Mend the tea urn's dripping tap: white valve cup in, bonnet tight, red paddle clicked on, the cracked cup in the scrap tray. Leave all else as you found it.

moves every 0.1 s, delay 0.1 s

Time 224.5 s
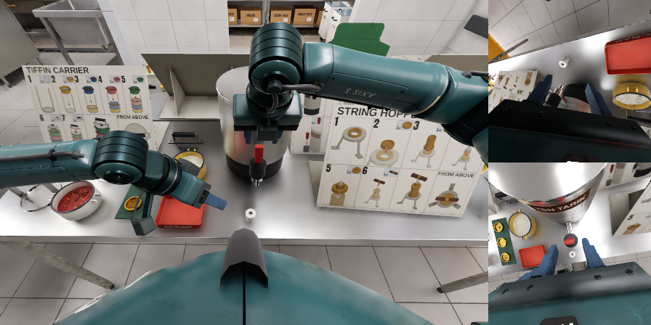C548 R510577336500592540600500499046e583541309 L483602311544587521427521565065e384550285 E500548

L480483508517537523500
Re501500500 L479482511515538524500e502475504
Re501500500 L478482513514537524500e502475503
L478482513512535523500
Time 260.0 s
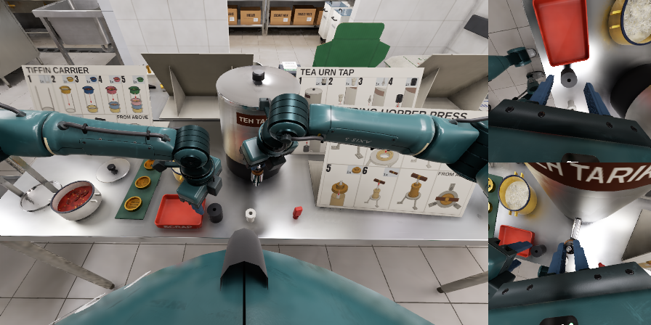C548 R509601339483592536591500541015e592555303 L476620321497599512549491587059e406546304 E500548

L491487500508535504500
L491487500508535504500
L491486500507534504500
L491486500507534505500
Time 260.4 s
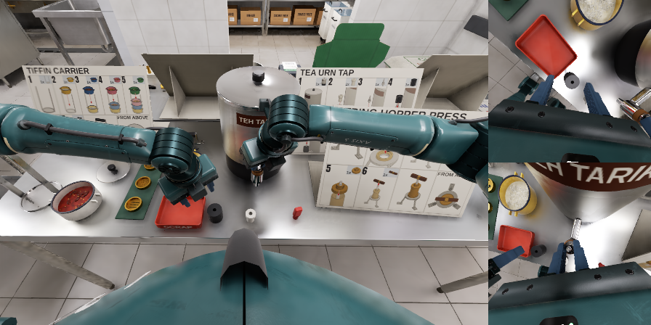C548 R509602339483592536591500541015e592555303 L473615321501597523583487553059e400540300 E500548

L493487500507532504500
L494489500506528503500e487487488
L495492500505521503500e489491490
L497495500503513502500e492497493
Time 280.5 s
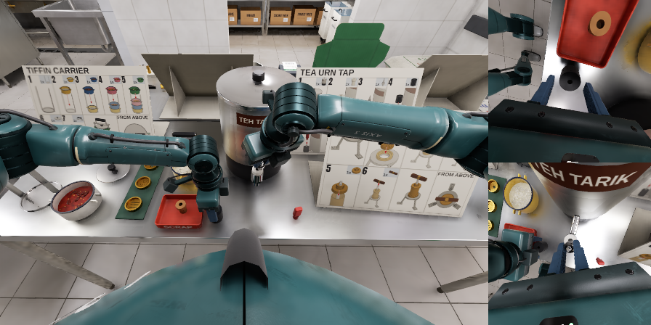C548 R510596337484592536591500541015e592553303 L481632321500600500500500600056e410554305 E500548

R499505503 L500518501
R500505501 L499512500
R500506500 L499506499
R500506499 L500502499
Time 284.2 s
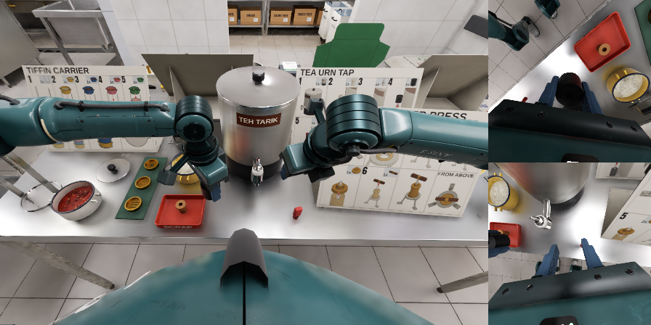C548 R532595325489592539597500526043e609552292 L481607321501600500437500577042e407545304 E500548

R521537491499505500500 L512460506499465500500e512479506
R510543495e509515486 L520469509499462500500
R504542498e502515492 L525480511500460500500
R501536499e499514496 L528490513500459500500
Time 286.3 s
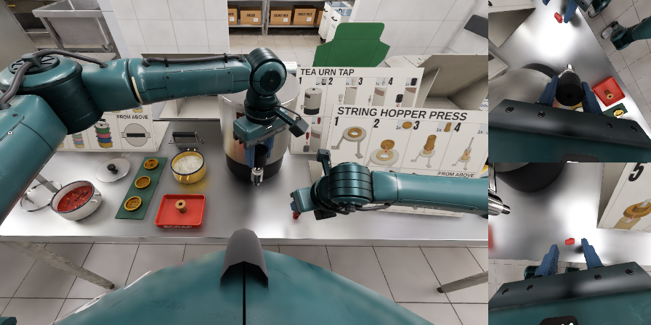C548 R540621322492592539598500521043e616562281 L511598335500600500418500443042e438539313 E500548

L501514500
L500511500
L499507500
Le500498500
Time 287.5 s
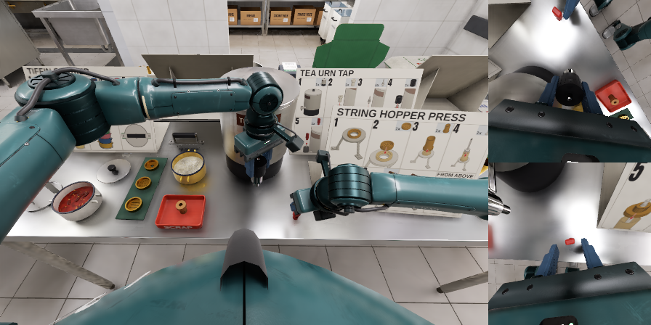C548 R540622322492592539598500521043e616562281 L511607336500600500418500443042e438544313 E500548

hold
hold
L500505500500512500500
L500505500500525500500
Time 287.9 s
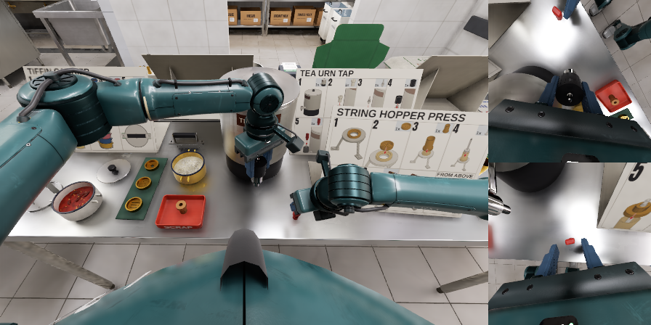C548 R540622322492592539598500521043e616562281 L511607336500600500418500443042e439544313 E500548

L500505500500538499500
L500502500500548499500e498499500
L500501500500552500500
L501501500500553500500
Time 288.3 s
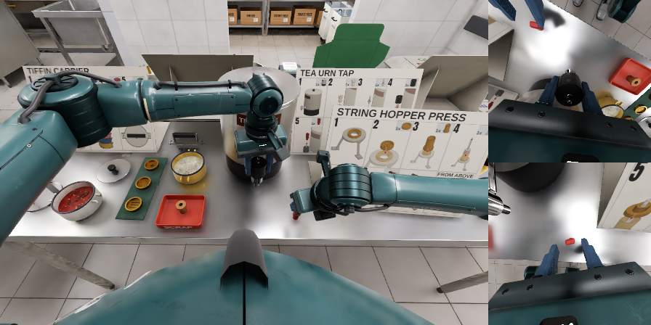C548 R540622322492592539598500521043e616562281 L511608336500600500400500494042e439544313 E500548

L501501500500553499500e500499500
L501501500500553499500
L501501500500554499500
L501501500500553499500e499499500
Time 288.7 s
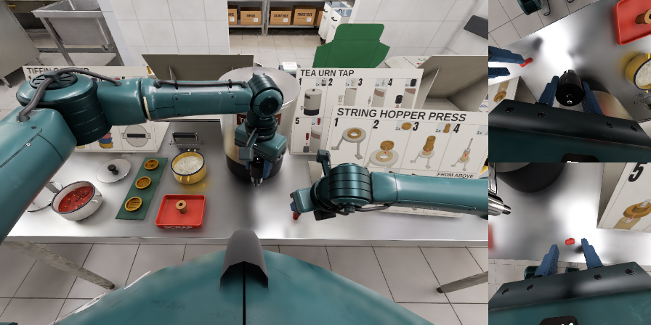C548 R540622322492592539598500521043e616562281 L511608336499600500427499568042e439544313 E500548

L501501500500553499500
L502501500500553499500
L502501500500553499500e500499500
L502501500500553499500
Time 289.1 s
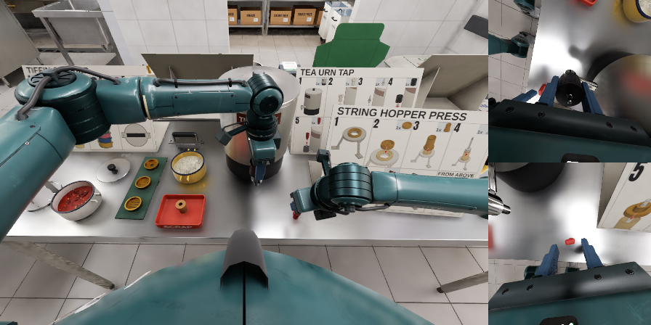C548 R540622322492592539598500521043e616562281 L510607336499600500490500599042e439543313 E500548

L502501500500553499500
L502501499500549499510
L501501499499528499509
L501501499499501499500e499497500
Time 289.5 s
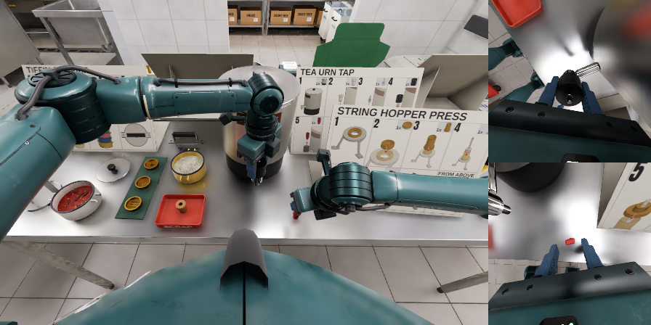C548 R540621322492592539598500521043e616562281 L511607336499600501571500571042e439543313 E500548

L500499501500473500500
L500499501500454500500
L500500500500446500500
L500500500500444500500e499501500
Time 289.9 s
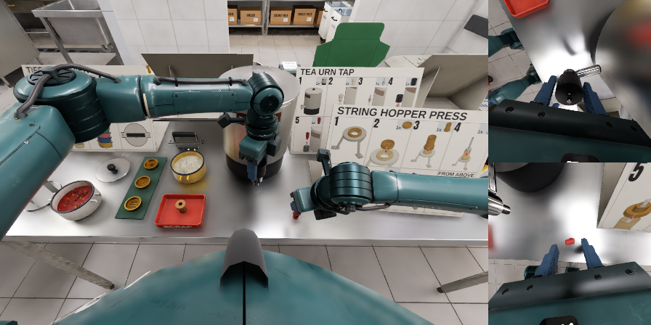C548 R540621322492592539598500521043e616562281 L511607336500600500545500589051e439543313 E500548

L500500500500444500500
L500500500500445500500e500500500
L500500500499445500500
L500500500499444500500e500499500
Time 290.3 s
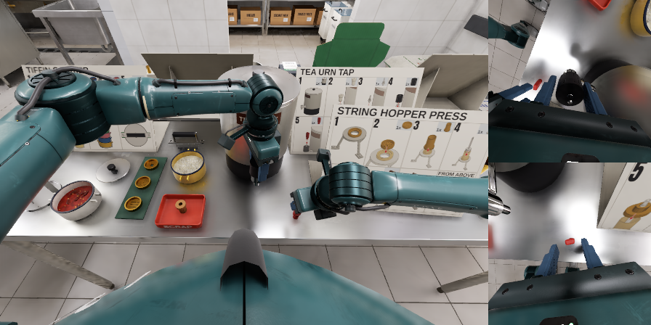C548 R540622322492592539598500521043e616562281 L511608336500600501462500593051e438543313 E500548

L500500500500444501500
L500500499500444501500
L500500500500444500500e500501500
L500500500500445500500
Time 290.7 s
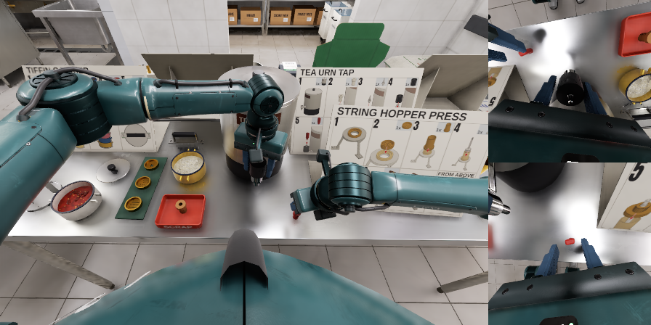C548 R540622322492592539598500521043e616562281 L511608336500600500405499532051e439544313 E500548

L500500500499445500500e500501500
L500501500499449500483
L500500500500471500500
L500500500500498500500
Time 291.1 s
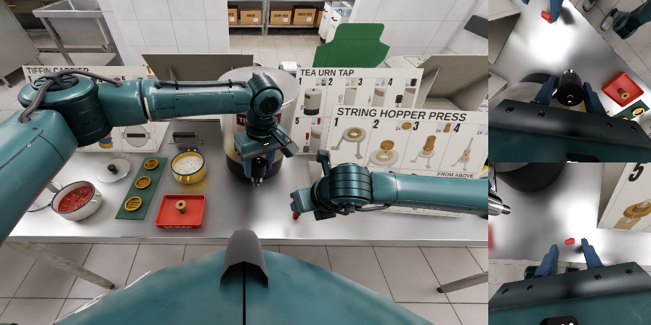C548 R540622322492592539598500521043e616562281 L511608336500600500412500452050e439544313 E500548

L500500500501526499500e498498500
L500500500501546499500
L501500500500554500500
L501500500500556499490e500499500
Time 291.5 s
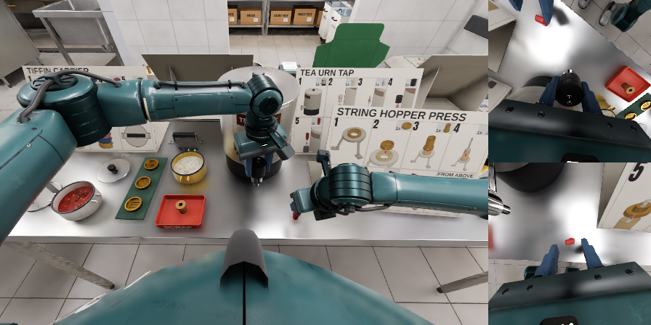C548 R540622322492592539598500521043e616562281 L511608336500600500402500480040e438544313 E500548

L501500500500556499500
L501500500500556499500
L501500500500556499500e499498500
L501500500500556499500
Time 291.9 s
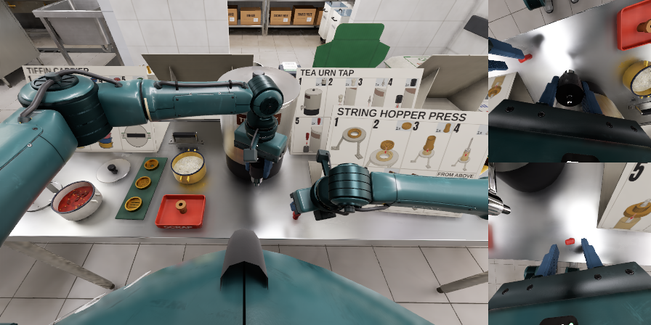C548 R540622322492592539598500521043e616562281 L511608336499600500415499553040e439544313 E500548

L501500500500556499500
L501500500500556499500e500500500
L501500500500555499500
L501500500500556499500e499498500
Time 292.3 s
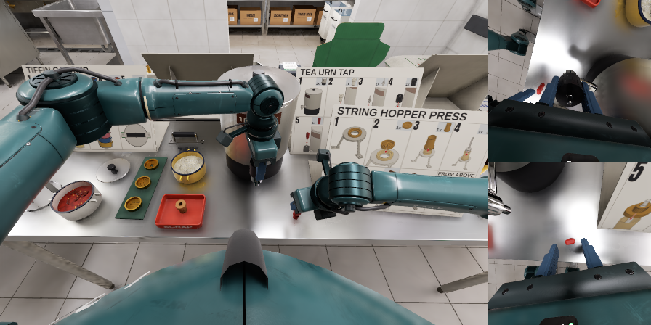C548 R540622322492592539598500521043e616562281 L511608336499600501495499600040e439543313 E500548

L501500500499556499500
L501500499499551499510
L501500499499529499500
L500500500499502499500
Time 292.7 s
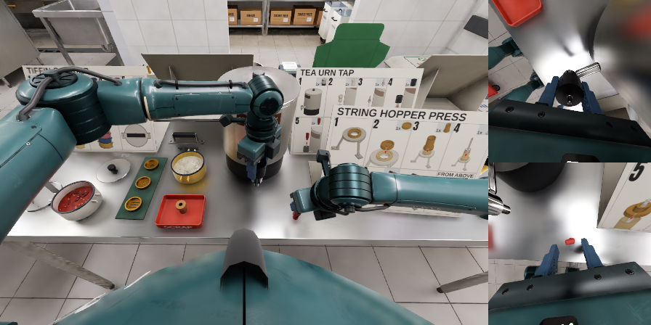C548 R540622322492592539598500521043e616562281 L511608336500600501570500571046e439543313 E500548

L500500501500474500500e500498500
L500500500500453500500
L500500500500446500500
L500500500499445500500e500499500
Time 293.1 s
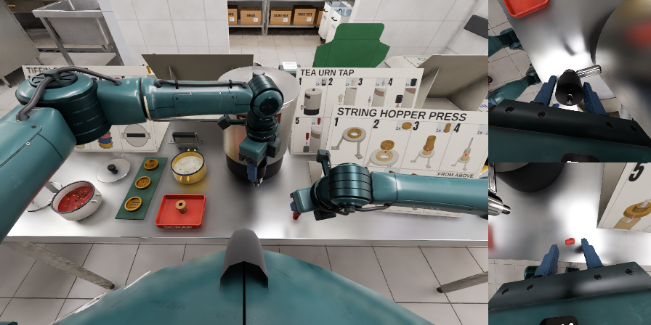C548 R540622322492592539598500521043e616562281 L511608336500600501554500584050e439543313 E500548

L500500500499444500500
L500500500500444500500
L500500500500444500500e499499500
L500500500499444500500
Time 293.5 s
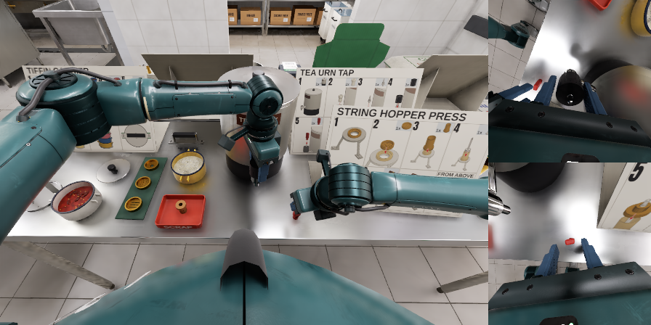C548 R540622322492592539598500521043e616562281 L511608336500600500462500593050e438544313 E500548

L500500500499445501500
L500500500500445501500
L500500500500444500500e499498500
L500500500500444500500
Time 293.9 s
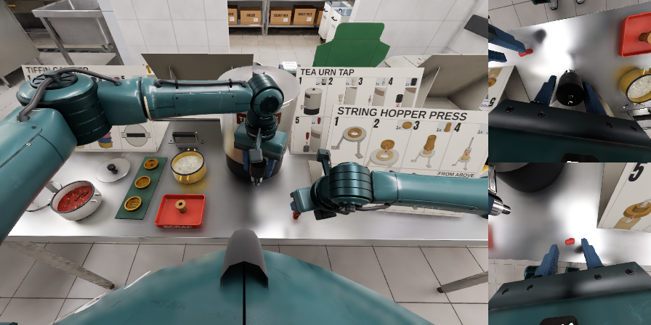C548 R540621322492592539598500521043e616562281 L511608336500600500409500542050e439544313 E500548

L500500500500444500500
L500500500500448500500
L499500500500468500500
hold
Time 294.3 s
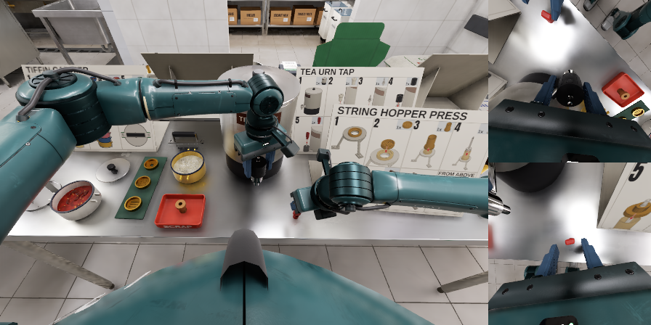C548 R540621322492592539598500521043e616562281 L511607336500600500413500451050e439544313 E500548

hold
L500500500500500500500
hold
R500501500500500500493 L500500500500501500483
R499504502500499500500 L500500500500503500500
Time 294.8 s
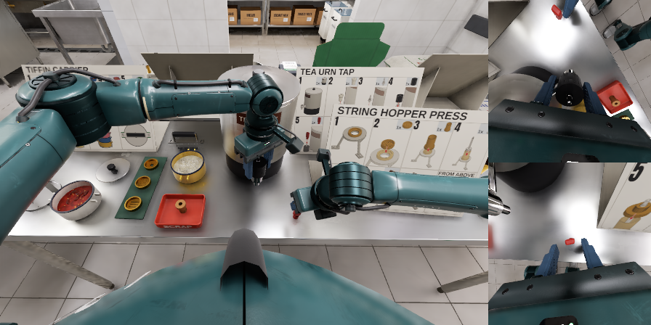C548 R540621322492592539598500521043e616562281 L511607336500600501418500443050e438544313 E500548

R498508504500498500500 L500500500500509500500
R498513506500497500500 L500500500500528500500e500496500
R498518506500497500500 L500500500500546500500
R499521504 L501500500500554500500
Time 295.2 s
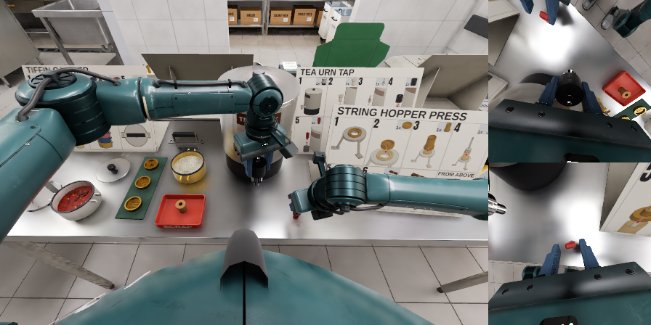C548 R539626324491592538597500524036e615563282 L511608336500600500404500471042e438544313 E500548

R500521501 L501500500500556500500
R500516500 L501500500500556499500e499497500
R500511500 L501500500500556499500
R500506500 L501500500500556499500
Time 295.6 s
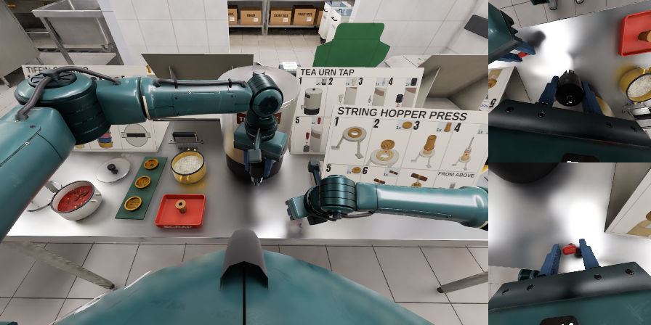C548 R539634325491592538597499525036e614567281 L511608336500600500415500553042e439543313 E500548

L501500500500555499500
L501500500500556499500e500498500
L501500500500556499500
L501500500500556499500
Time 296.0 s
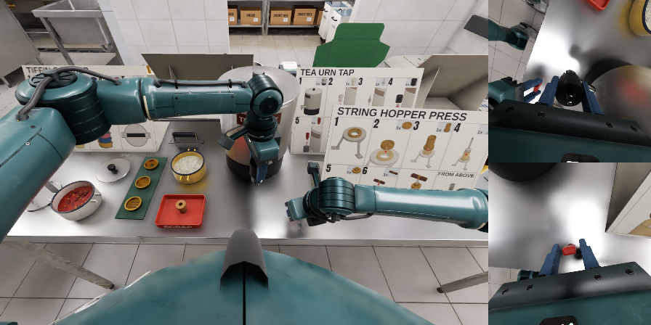C548 R539636325491592538597500525036e614568281 L511608336499600500485500599042e439543313 E500548

L501500500500556499500
L501500500500556499500e499498500
L501500500500551499510
L501500499500529499509
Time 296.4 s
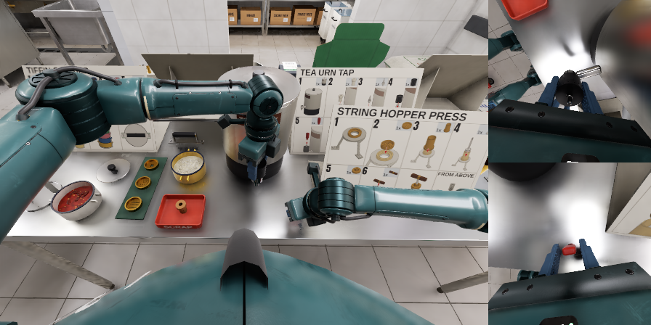C548 R539635325491592538597499525036e614568281 L511608336499600500564500577042e439543313 E500548

L501500499500502499500
L500500501500474500500
L500500501499453500500e500498500
L500500500499446500500
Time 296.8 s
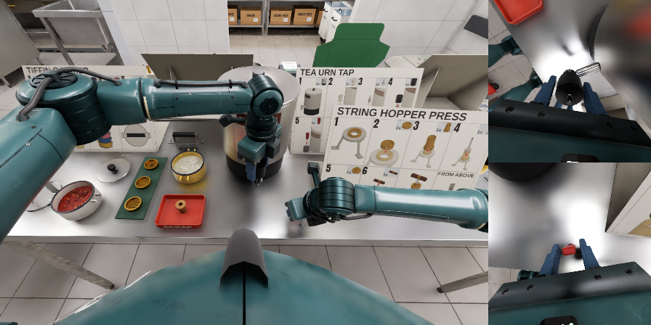C548 R539635325491592538597499525036e614568281 L511608336500600500554500584051e439543313 E500548

L500500500500445500500
L500501500500444500500
L500500500500444500500e500500500
L500500500499444500500
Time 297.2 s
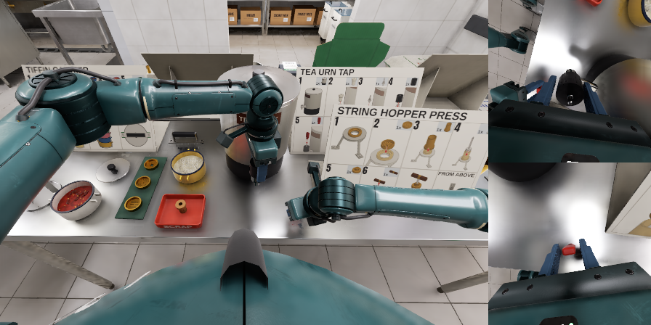C548 R539635325491592538597499525036e614567281 L511608336500600500472500596051e439543313 E500548

L500500500499444500500
L499500500500444501500e500499500
L499500500500445501500
L500500499499445500500
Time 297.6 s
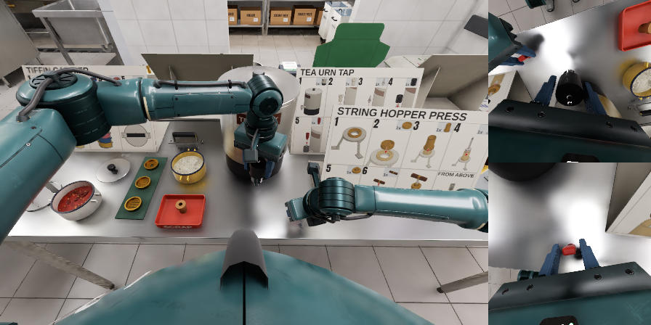C548 R539635325491592538597500525036e614568281 L511608336500600501409499542051e439543313 E500548

L500500500499444500500e500500500
L500500500500444500500
L501500500500449500483
L500501500500471500500
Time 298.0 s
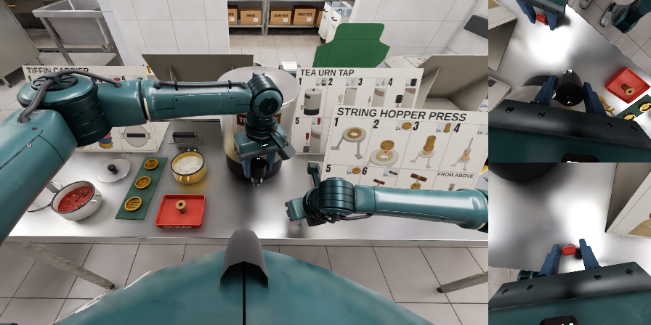C548 R539636325491592538597500525036e613568281 L511608336500600500409500460050e439544313 E500548

L500500500500498500500
L500500500500526500500e500498500
L500500500501547500500
L501500500500555500500
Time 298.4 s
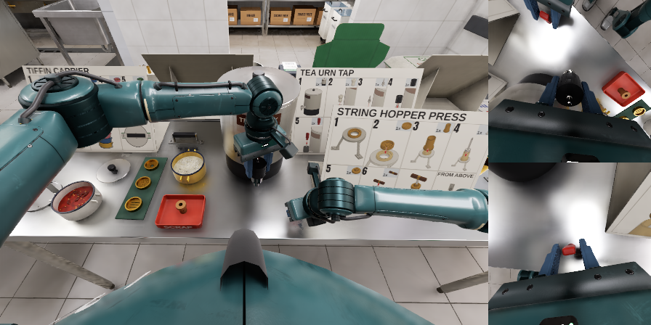C548 R539636325491592538597500525036e613568281 L511609336500600500405500470040e438545313 E500548

L501500500500556499490e499496500
L501500500500556499500
L501500500500556499500
L501500500500556499500
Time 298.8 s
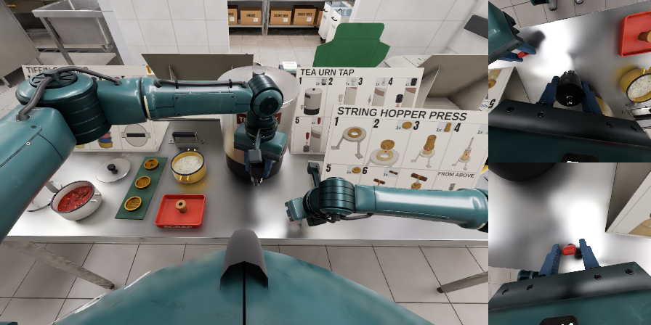C548 R539635325491592538597499525036e614568281 L511608336499600500410499543040e439543313 E500548

L501500500500555499500e500500500
L501500500500556499500
L501500500500556499500e499498500
L501500500500556499500
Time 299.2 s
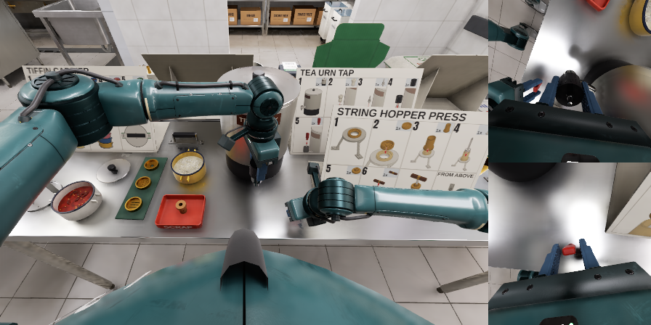C548 R539636325491592538597499525036e614568281 L511609336499600500485499599040e439544313 E500548

L501500500500556499500
L501500500500556499500e499499500
L501500500499551499510
L501500499499529499500
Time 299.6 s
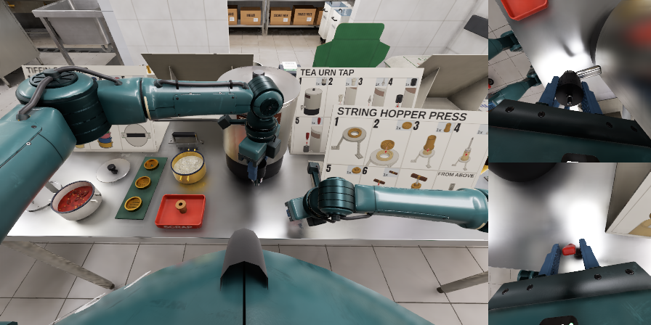C548 R539635325491592538597499525036e614568281 L511608336499600501564500577040e439543313 E500548

L501500499499502499500
L500500500500474500500
L500500501500453500500e500498500
L500500500500446500500
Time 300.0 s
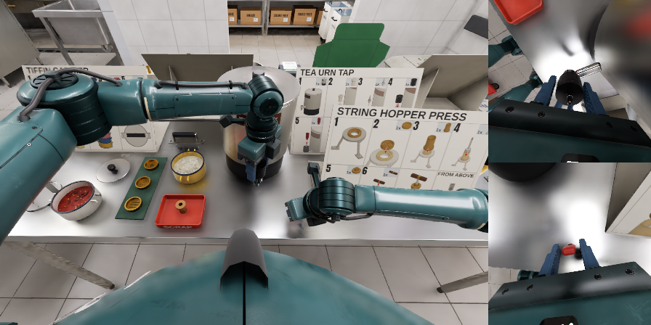C548 R539636325491592538597499525036e614568281 L511608336500600500554500584050e439544313 E500548

L500500500500445500500
L499500500499444500500
L499500500499444500500e499499500
L500500500500444500500
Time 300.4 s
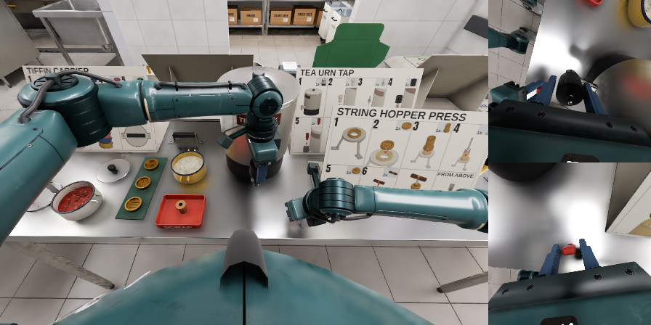C548 R539636325491592538597500525036e613568281 L511609336500600500483500599050e439544313 E500548

L501500500500444500500
L500500500499444500500e500501500
L500500500499444500500
L500500500500445501500
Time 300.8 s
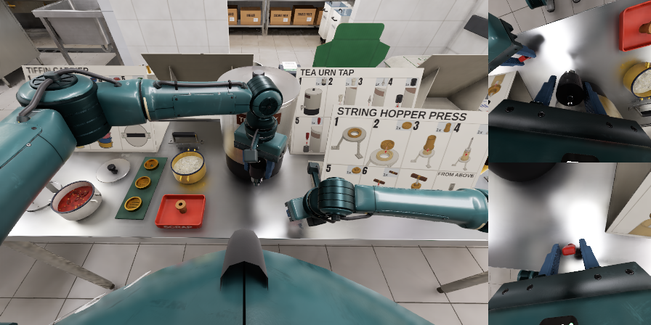C548 R539635325491592538597499525036e614568281 L511608336500600500409500542050e439544313 E500548

L500500500500445501500e501500500
L500500500500444500500
L500500500500448500500
L499501500500468500500e499499500
